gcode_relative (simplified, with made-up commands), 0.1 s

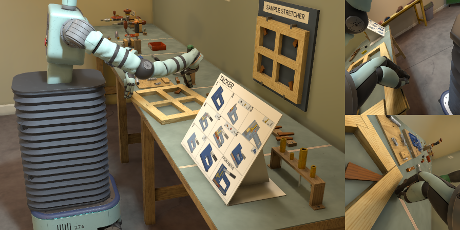R 621 -70 21, 25 4 -97, -16 99 0, 0, tips 11 39 103, 20 40 104, 2 42 106. L 281 -130 21, -26 -4 -96, -18 98 0, 0, tips 12 -35 104, 19 -42 106, 3 -42 105. Base. Camera -55 -2019 693, 27 89 -37, 96 -29 0

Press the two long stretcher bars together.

T1 G91 G1 X-4.2 Y-0.8 Z-1.5
T2 G91 G1 X3.8 Y0.6 Z-1.3
